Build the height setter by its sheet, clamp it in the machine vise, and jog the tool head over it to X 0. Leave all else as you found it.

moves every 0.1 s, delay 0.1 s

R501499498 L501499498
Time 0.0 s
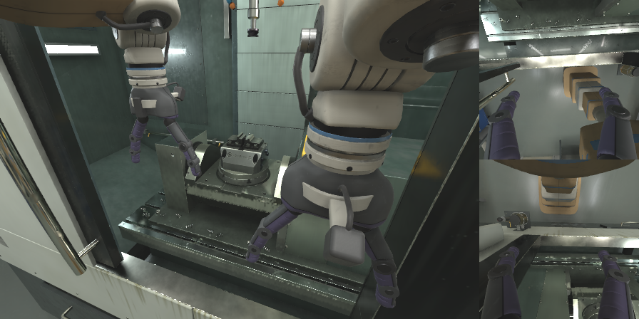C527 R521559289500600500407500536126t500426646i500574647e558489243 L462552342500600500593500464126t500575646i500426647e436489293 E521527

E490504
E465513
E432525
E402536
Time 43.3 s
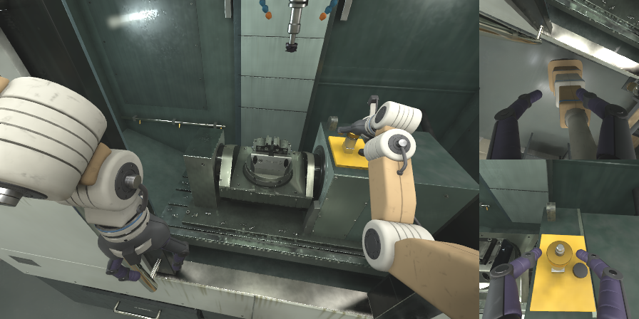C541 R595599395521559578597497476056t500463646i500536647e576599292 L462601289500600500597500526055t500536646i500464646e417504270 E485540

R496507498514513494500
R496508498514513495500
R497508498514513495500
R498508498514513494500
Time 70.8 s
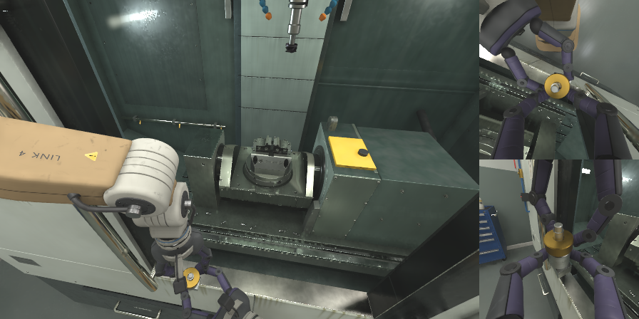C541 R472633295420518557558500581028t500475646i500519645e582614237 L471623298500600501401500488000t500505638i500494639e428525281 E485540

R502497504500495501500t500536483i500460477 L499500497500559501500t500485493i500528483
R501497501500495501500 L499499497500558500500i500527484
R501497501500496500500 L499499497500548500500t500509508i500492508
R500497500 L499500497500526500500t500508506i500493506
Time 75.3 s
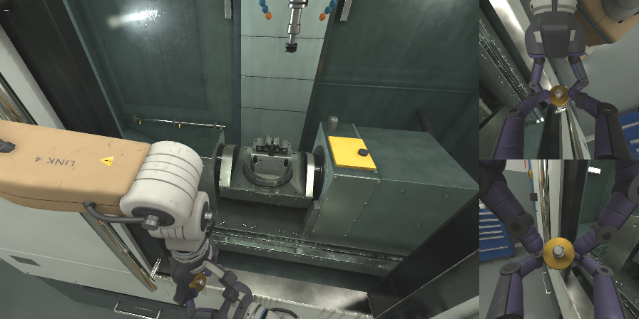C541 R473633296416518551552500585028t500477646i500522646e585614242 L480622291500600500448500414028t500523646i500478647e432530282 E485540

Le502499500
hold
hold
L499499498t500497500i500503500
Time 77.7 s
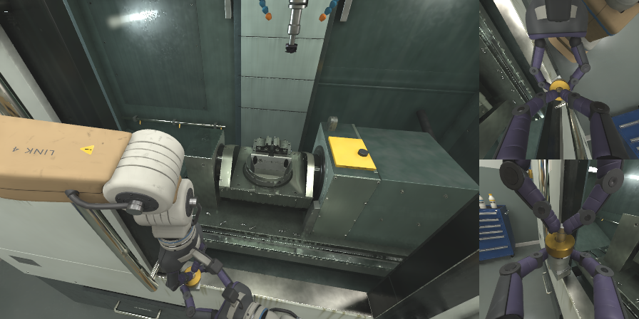C541 R473633296416518551552500585027t500477646i500522646e585614242 L473619296500600501448501414001t500509644i500491645e426527282 E485540

L494498502t500480489i500531481
L495499501t500481490i500530482
Lt500482490i500529482
Li500528483
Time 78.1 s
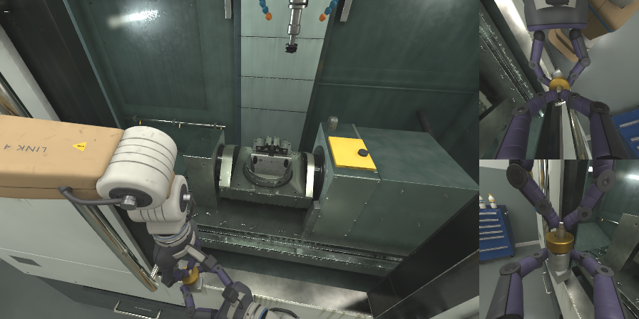C541 R473633296416518551552500585028t500477646i500522646e585614242 L472619297500600500448500414002t500510644i500491645e425527281 E485540

Lt500482491i500528484
hold
L499498499
L498498500t500482491i500527485
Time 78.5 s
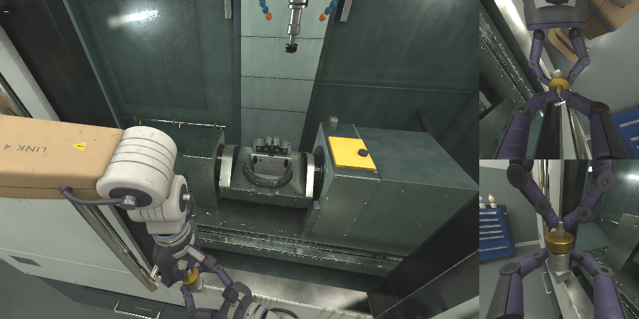C541 R473633296416518551552500585028t500477646i500522646e585614242 L472619297500600500448500414003t500510645i500491645e425527281 E485540

L496499500t500483491i500526486
L496499500i500525486
L498499499t500484492i500524487
hold
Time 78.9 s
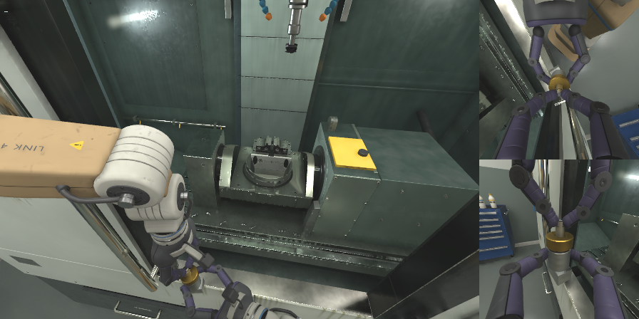C541 R473633296416518551552500585028t500477646i500522646e585614242 L471619297500600500448500414003t500511645i500490645e424527281 E485540

Lt500485492i500523487
Lt500486493i500521489
L500499498t500494497i500510496
L501499498t500501500i500499500
Lt500502500i500497500
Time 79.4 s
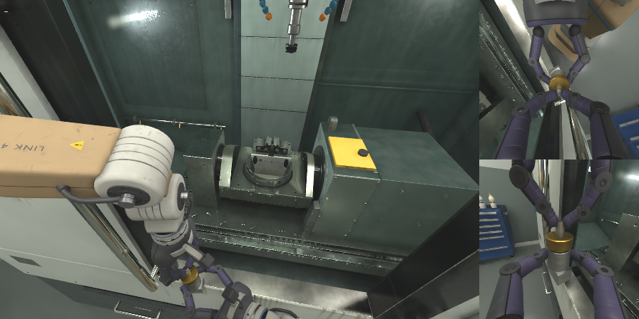C541 R473633296416518551552500585028t500477646i500522646e585614242 L471619297500600500448500414005t500512645i500490645e425527281 E485540

L501499498t500504500i500496500
Lt500513500i500487500
Lt500520501i500480501
Li500482501
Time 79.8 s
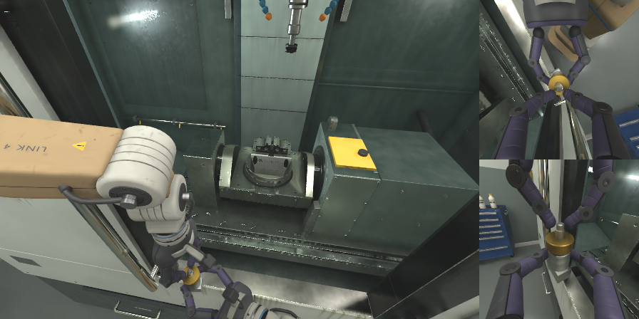C541 R473633296416518551552500585027t500477646i500522646e585614242 L471619297500600500448500414021t500520645i500482646e425527282 E485540

hold
hold
hold
hold
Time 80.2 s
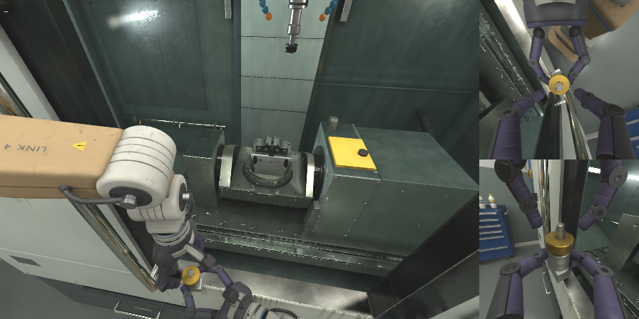C541 R473633296416518551552500585027t500477646i500522646e585614242 L471619297500600500448500414048t500533646i500468646e425527282 E485540

R499497498500503500500 L500502497500497500500i500499500
R499497498500507500500 L501506497500493500500
R499498497500509500500 L502510496500489500500
R499498497501509500500 L503511496500487500500
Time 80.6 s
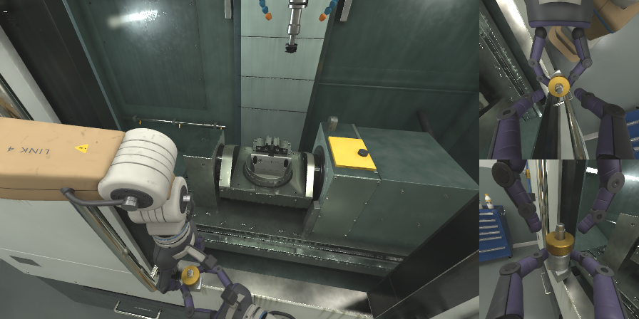C541 R473633296419518556557500582027t500478646i500522646e582614237 L472621296500600500454500411049t500533646i500467646e425530282 E485540

R499498498501509500500 L502510496500488500500
R499498498500508500500 L502509497500490500500
R500498498500505500500 L501505498501494500500
hold
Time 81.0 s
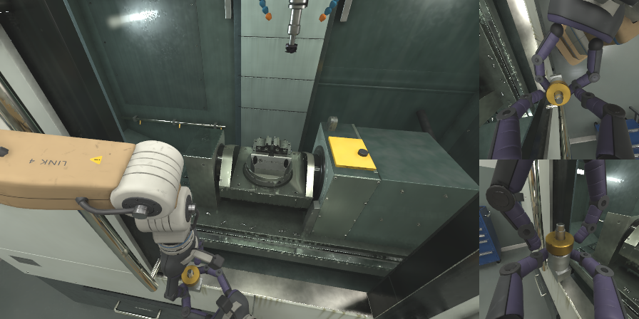C541 R473633296426518565566500575027t500478646i500522646e577614232 L473626296500600500469500405049t500533646i500467646e427534283 E485540

hold
R500498499
hold
hold
R500497499496500496500 L499498500t500495500i500505500
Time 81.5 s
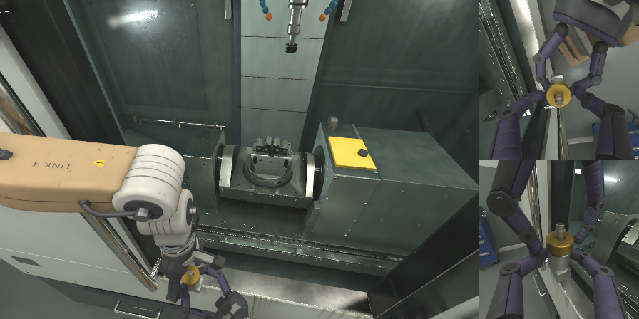C541 R473633296427518566567500575027t500477646i500522646e577614231 L473626296500600500469500405049t500533646i500467646e426534283 E485540

R500496499492500493500 L499498501
R499496499493500494500 Lt500495500
Lt500495500i500505500
R500498498 Lt500495500i500505500
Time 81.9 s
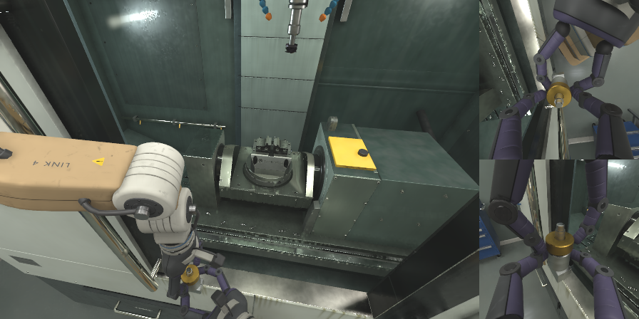C541 R473633296428528564567501574027t500478646i500522646e575614231 L472626296500600500469500405039t500528646i500472646e426533283 E485540

Lt500498500
Lt500493498i500509498
Lt500481493i500527490
Lt500469486i500541479
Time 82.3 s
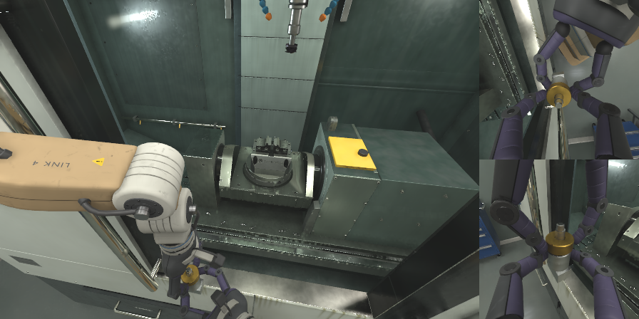C541 R473633296428528564567501574027t500478646i500522646e575614230 L472626296500600500469500405034t500526646i500475646e426533283 E485540

Lt500467484i500545475
R500499499t500526489i500465482 Lt500467484i500545475
Rt500509497i500487496 Lt500470487i500542478
Rt500499500i500501500 Lt500476491i500535484
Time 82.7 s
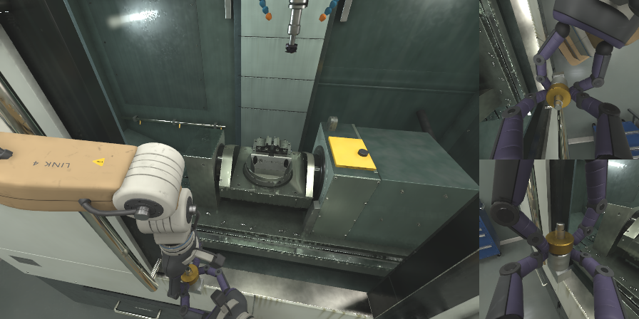C541 R473633296428528564567501574028t500477646i500522646e575614231 L473626296500600500469500405032t500524645i500475646e426534283 E485540

Rt500497500i500503500 Lt500483494i500527490
Rt500495500i500504500 Lt500485495i500523492
Rt500494500i500506500 Lt500485495
Rt500495500
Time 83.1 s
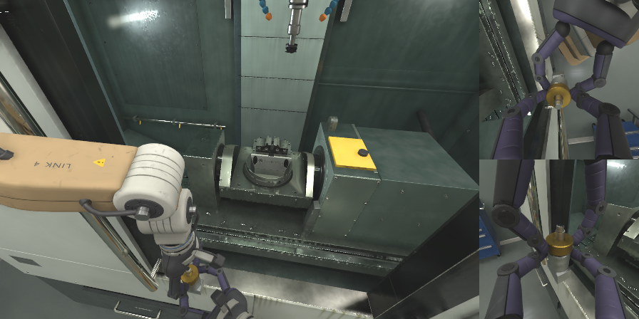C541 R473633296428528564567501574040t500471646i500528647e575614231 L472626296500600500469500405033t500525646i500475646e426534283 E485540

Rt500498500i500503500
R500500499501500501500
R501502498505500504500
R502504498508499507500
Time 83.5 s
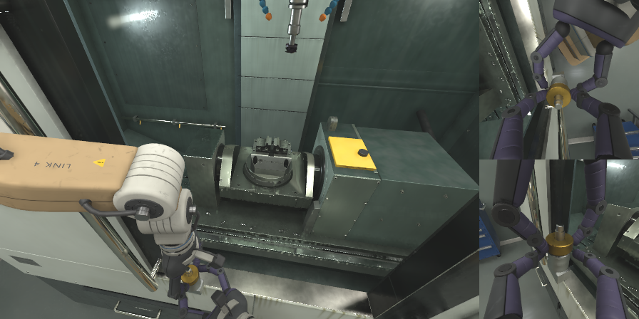C541 R473633296428525565567501574043t500470646i500529647e576614231 L473626296500600500469500405033t500525646i500475646e426534283 E485540

R502503498506499506500
hold
hold
R499499498
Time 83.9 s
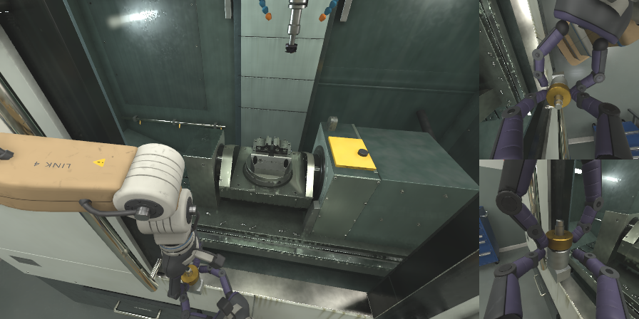C541 R473634296426517565566500575043t500470646i500529647e577614232 L472626296500600500469500405033t500525646i500475646e426534283 E485540

hold
hold
hold
R500499499499501498500t500503500i500496500
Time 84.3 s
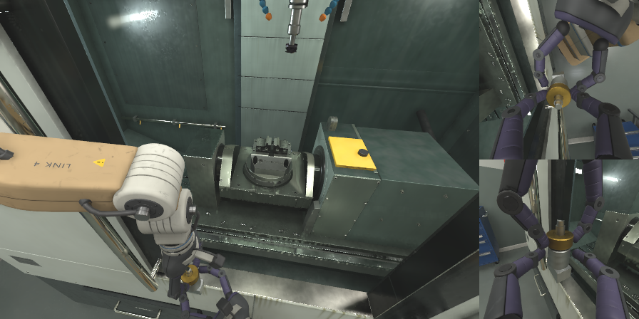C541 R473634296426518565566500575043t500470646i500529647e577614232 L472626296500600500469500405033t500525646i500475646e426534283 E485540

R500500499497502496500t500505500i500495500
Ri500495500
Rt500504500i500495500
Rt500505500i500495500
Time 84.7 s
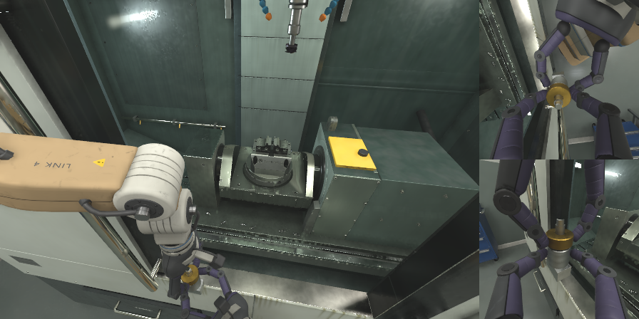C541 R473635296428522566567500574034t500474646i500524647e576614230 L473626296500600500469500405033t500525646i500475646e426534283 E485540

Rt500499500i500495500
Rt500506498i500491497
Rt500518493i500473488
Rt500531486i500460477
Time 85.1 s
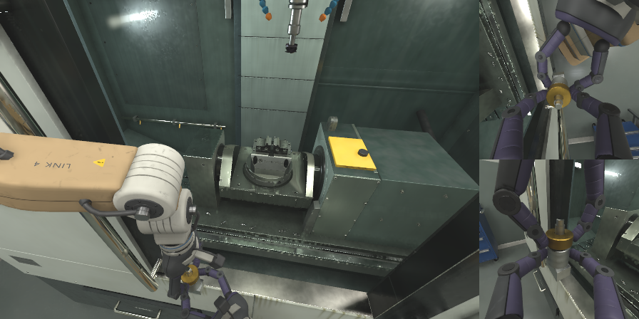C541 R473635296428522566567500574029t500476645i500521646e576614230 L473626296500600500469500405033t500525646i500475646e426534283 E485540

Rt500533484i500457474
Ri500457474
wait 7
Lt500492498i500512497
Lt500501500i500501500
Lt500502500i500498500
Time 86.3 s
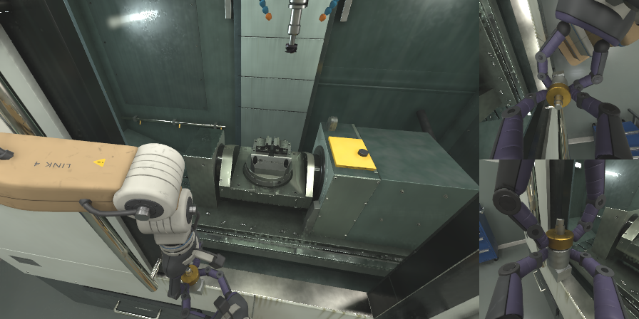C541 R473635296428522566567500574028t500477645i500521646e576614230 L473626296500600500469500405034t500525646i500474647e426534283 E485540

Lt500504500i500496500
R500497499500500500500 Lt500505500i500495500
Lt500505500i500495500
Lt500503500i500497500
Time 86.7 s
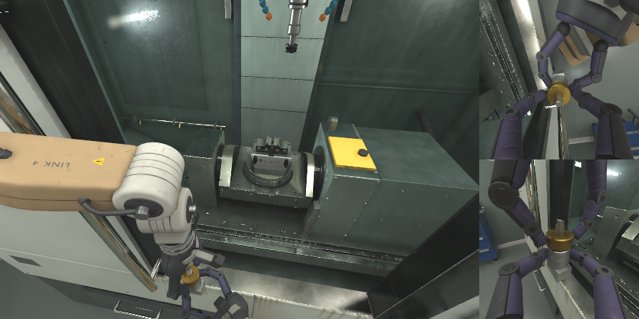C541 R473635296428522566567500574028t500477645i500521646e576614230 L473625296500600500469500405043t500530646i500470647e426533283 E485540

hold
R499497498501500502500
R499498499503500504500 L499499499
R500499499504500504500
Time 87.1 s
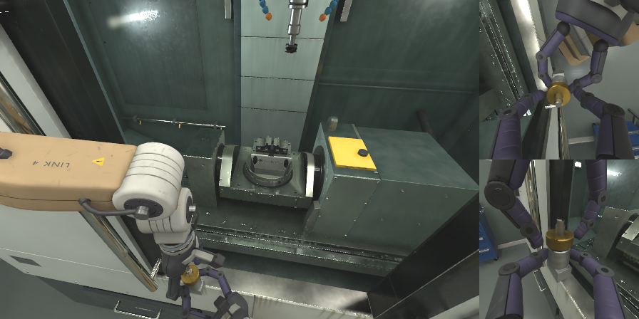C541 R473635296427519566567500574028t500477645i500521646e576614231 L472626296500600500469500405047t500532646i500468647e426533283 E485540

R500498499503500503500
hold
hold
hold
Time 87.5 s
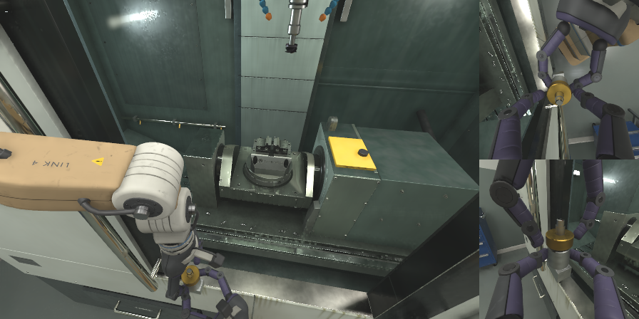C541 R473635296427516567567500574028t500477645i500521646e576614231 L472626296500600500469500405047t500532646i500468647e426533283 E485540

hold
L500500498t500495500i500506500
L501501498
L501501498t500495500
Lt500495500i500506500
Lt500499500i500502500
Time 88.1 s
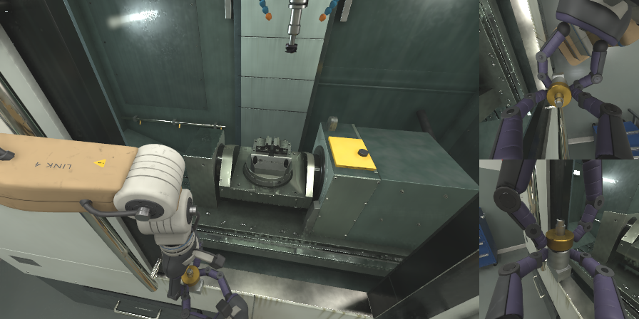C541 R473635296427516567567500574028t500477645i500521646e576614231 L473626296500600500469500405037t500527646i500473647e426534283 E485540

L499499499500503500500t500487496i500520493
R500498499500497500500 L499499499500521500500t500475490i500536483e502493499
R501498499500494500500 L500499499500541500500t500467484i500546473
R502498500500493500500 L501498499500551500500i500544475
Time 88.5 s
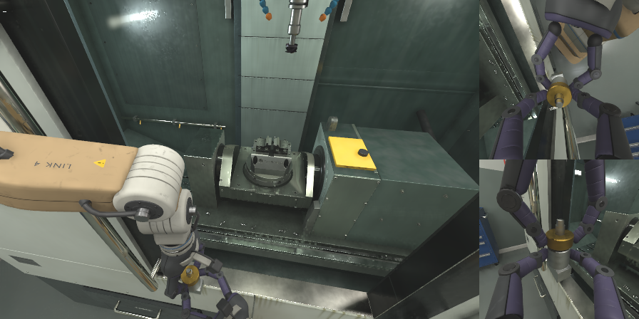C541 R473635296424516563564500577028t500477645i500521646e578614233 L473626296500600500436500423032t500525645i500476646e427532283 E485540

R501498499500492500500 L500498499500553500500t500468485i500545475
R500498500500492500500 L500498499500554500500e505488498
R500498499500492500500 L500498498500555500500
R501498499500492500500 L500498499500555500500
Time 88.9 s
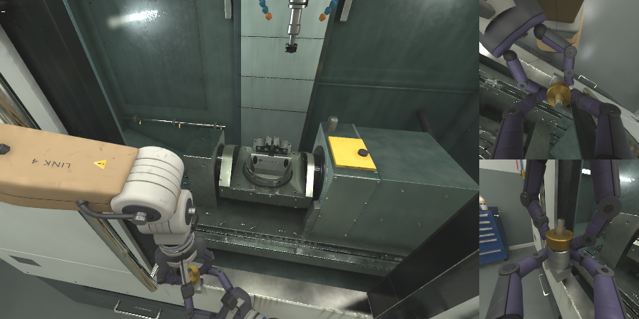C541 R473635296418516555556501583028t500477645i500521646e583614239 L472626296500600500402500480032t500525645i500476646e429527282 E485540

R501498499500492500500 L500498498500554500500e507488497
R500498500501492500500 L500498499500554500500
R500498500501492500500 L500498499500554500500
R500498500500492500500 L500498499500554500500
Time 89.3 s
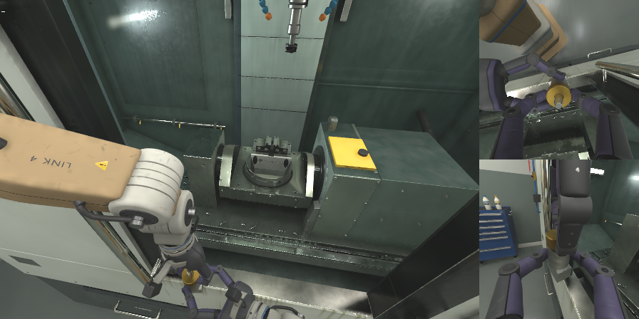C541 R473634296412516544545500589028t500477645i500521646e587614246 L472626296500600500421500561032t500524645i500476646e431523281 E485540

R500498500500492500500 L500498499500555500500e503494498
R500498500500492500500 L500498498500554500500
R499498500500492500500 L499498498500553500500e499501500
R499498500500492500500 L499498498500554500500
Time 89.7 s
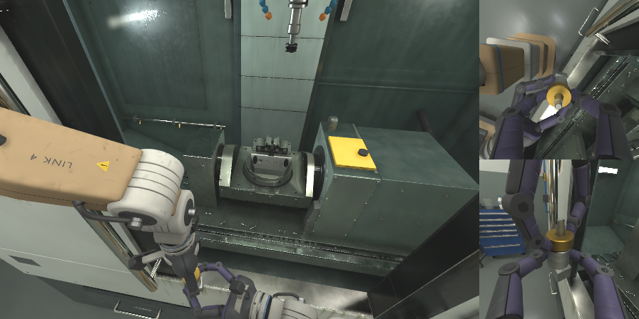C541 R473634296407516534535501594028t500477645i500521646e590612253 L472626296500600500486500599032t500524645i500476646e433521280 E485540

R500499500500493500500 L499499498500554500500e498502501
R500498500501493500500 L499498498500554500500
R500498500500492500500 L500498498500554500500e498502501
R500498500500492500500 L500498498501554500500
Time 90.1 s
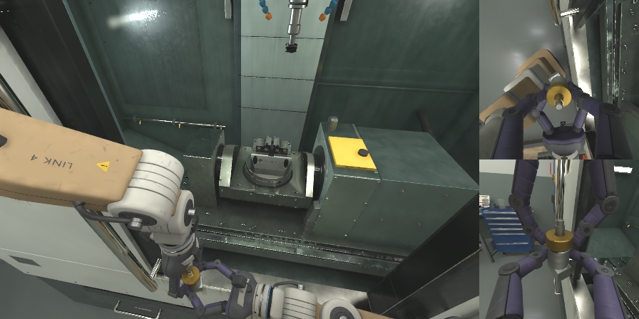C541 R473634296404516524524501597028t500477645i500521646e592611259 L473626296500600500559500581032t500525645i500476646e433521280 E485540

R500498500500493500500 L499499498500550500500e498503501
R499498500500495500500 L499498498500533500500
L499498498500513500500
hold
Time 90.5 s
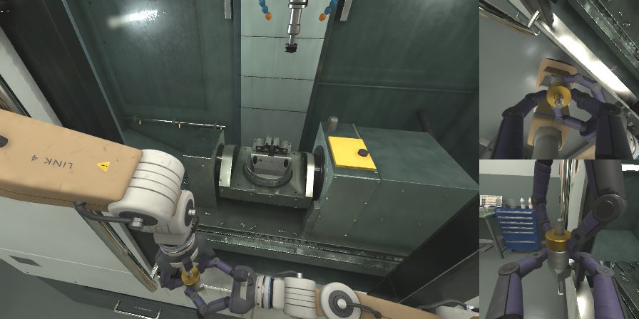C541 R473634296403516519519501598028t500477645i500521646e593610263 L472626296500600500585500552032t500524645i500476646e433522280 E485540

hold
L500498498500517500500
L499498498500535500500e498501500
L499498498500543499500
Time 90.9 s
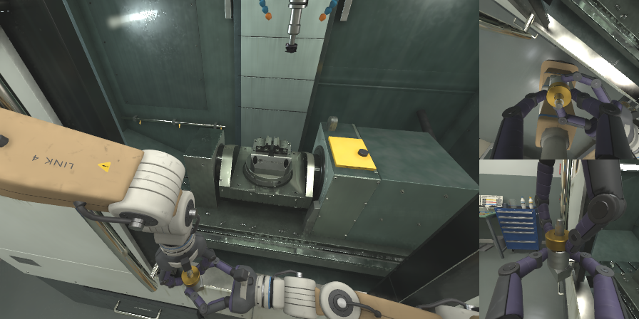C541 R473634296403516519519500598028t500477645i500521646e593610263 L472626296499600500595501532032t500524645i500476646e433521280 E485540

L499498498500541499500e498500500
L499498498500526500500
L500498498500512500500
hold
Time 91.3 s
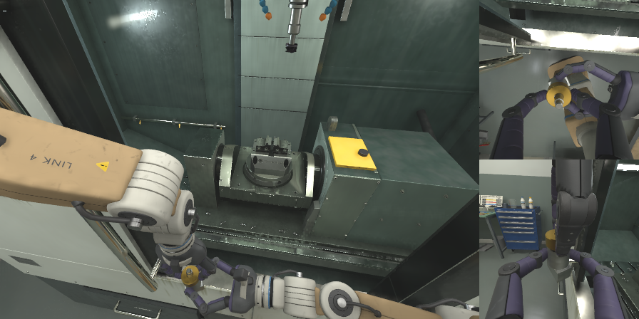C541 R473634296403516519519500598028t500477645i500521646e593610263 L472626296500600500600500492032t500524645i500476646e433521280 E485540

hold
L499498498500517500500e498500500
L499498498500534500500e498503501
L499498498500543500500
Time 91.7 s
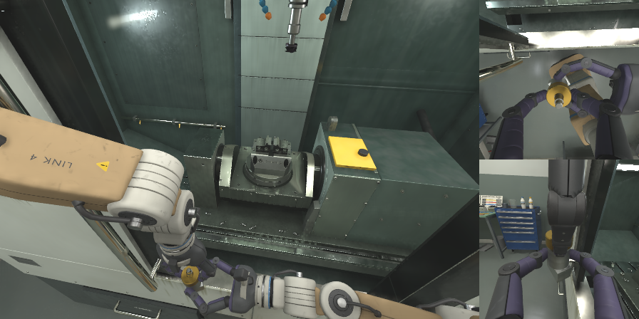C541 R473634296403516519519500598028t500477645i500521646e593610263 L472626296500600500593500463032t500524645i500476646e433521280 E485540

L499498498500541500500e498502501
L499498498500527500500
L499498498500511500500
hold
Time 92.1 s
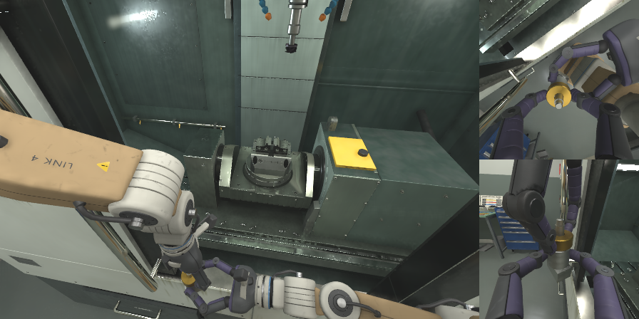C541 R473634296403516519519500598028t500477645i500521646e592610263 L472626296500600500576500435032t500524645i500476646e432522280 E485540

hold
L499498498500518500500
L499498498500537500500
L499498498500547500500
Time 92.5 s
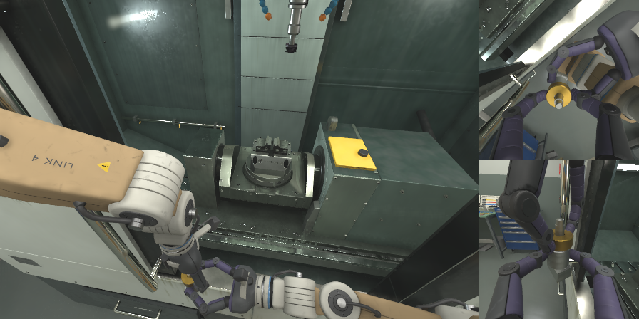C541 R473634296403516519519500598028t500477645i500521646e593610263 L472626296500600500552500414032t500524645i500476646e434520280 E485540

L499498498500544500500
L499498498500529500500
Lt500471487i500542478
Lt500477491i500535484
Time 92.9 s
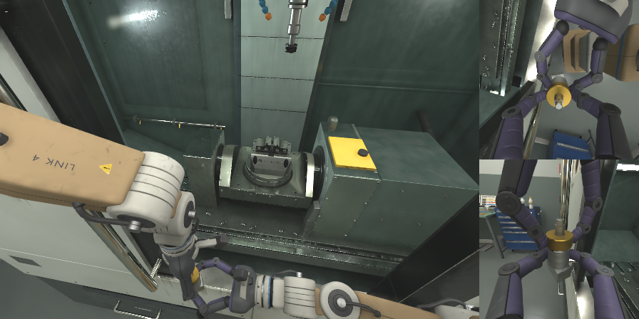C541 R473634296403516519519501598028t500477645i500521646e592610263 L472627296500600500520500402032t500525645i500475646e435518279 E485540

Lt500483494i500527490
Lt500487496i500521493
Lt500495499i500508498
Lt500501500i500499500
Lt500503500i500498500
Lt500505500i500496500
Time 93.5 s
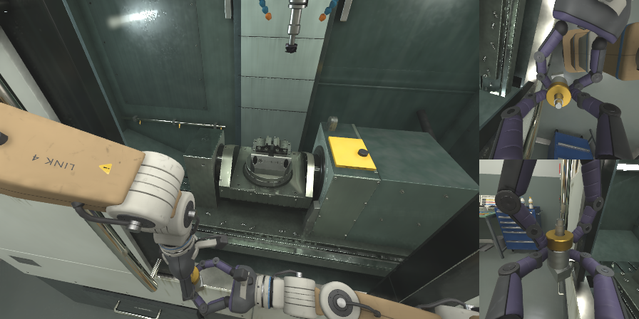C541 R473635296403516519519501598028t500477645i500521646e592610263 L472626296500600500521500402036t500526645i500473647e435518279 E485540

Lt500506500i500495500
Li500495499
Li500497500
R499497498500501500500 L499499499500497499500i500499500
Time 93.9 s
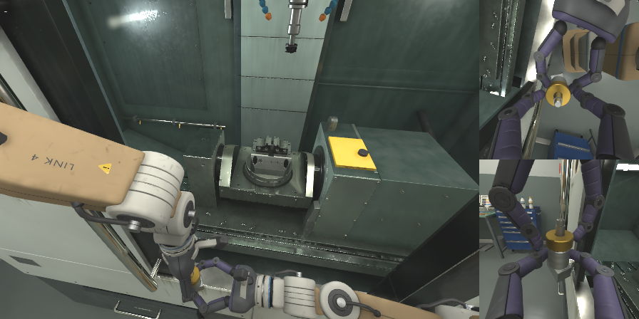C541 R473635296403516519519501598028t500477645i500521646e592610263 L472626296500600500520500402047t500532645i500468646e435518279 E485540

R499497497500508500500 L499499499500482499500
R498498496501515500500e495508474 L500499498500465500500
R498498495500519500500e490510465 L499499498500456500500
R498498495500519500500 L499498498501454500500
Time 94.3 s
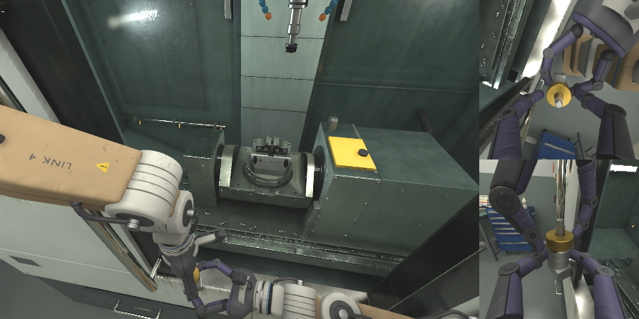C541 R473634296406516531532500595028t500477645i500521646e590612254 L473626296500600500551500414048t500532645i500468646e433520279 E485540

R499498496500520500500 L499498498501454500500
R499498496500520500500 L499499498500454500500
R498498496500520500500 L499499499500455500500
R498498496500519500500 L500499499500456500500
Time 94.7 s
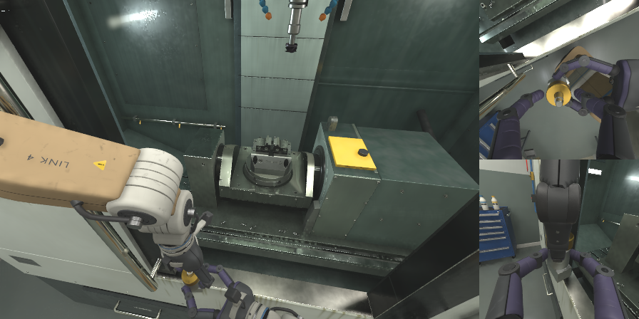C541 R473634296419516556557501582028t500477645i500521646e581614237 L472626296500600500593500462048t500532645i500468646e430524281 E485540

R499498496500512500500 L500499499500473500500
L500499499500489500500
hold
hold
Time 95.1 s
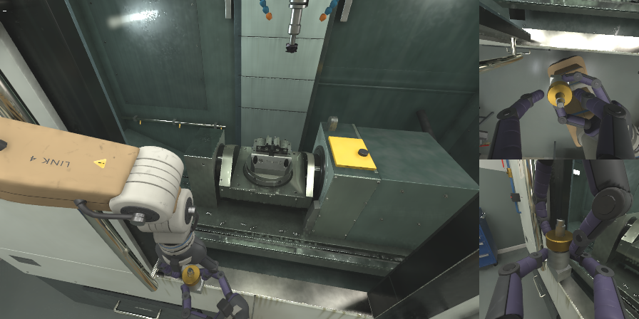C540 R473634296427516567568501574028t500477645i500521646e577614231 L472626296500600500600500495048t500532645i500468646e430526282 E485540

hold
hold
hold
R499497498 L500499498
hold
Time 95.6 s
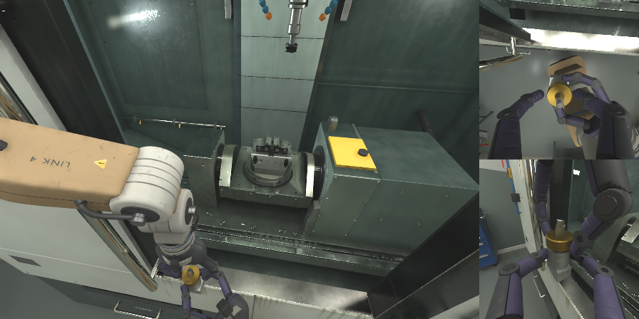C541 R473634296427516567568501574028t500477645i500521646e577614231 L473626296500600500600500494048t500532645i500468646e430526282 E485540

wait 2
L500498498t500496500i500505500
hold
Li500505500
Lt500496500i500505500
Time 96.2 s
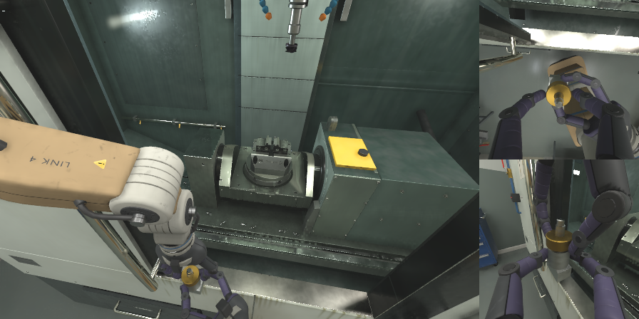C541 R473634296427516567568501574028t500477645i500521646e577614231 L473626296500600500600500494040t500529645i500472646e430526282 E485540

Li500505500
Lt500496501i500505500
Lt500496499i500508498
Lt500483494i500526490
Lt500472488i500541479
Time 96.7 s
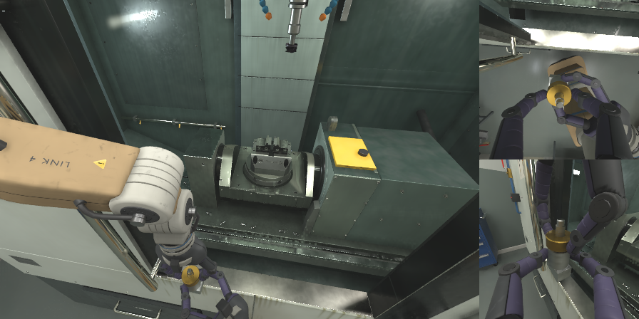C541 R473634296427516567568501574028t500477645i500521646e577614231 L473626296500600500600500494035t500526646i500474647e430526281 E485540

Lt500469485i500545474
Lt500468485i500545474
L500498499
Lt500469486
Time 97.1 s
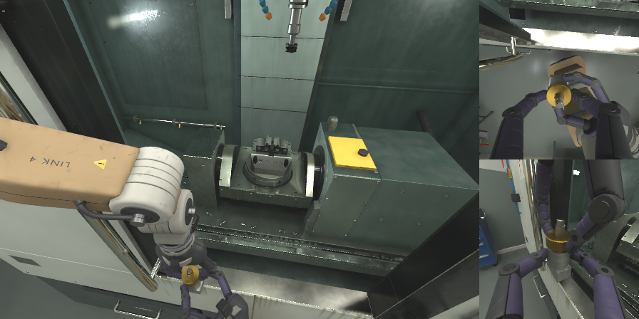C541 R473634296427516567568501574028t500477645i500521646e577614231 L473626296500600500600500495032t500524645i500476646e430526282 E485540

hold
R500498499501496500500 L500498499500505500500
R501498500501488500500 L500498499500515500500
R502498501500482500500 L500498499500522500500
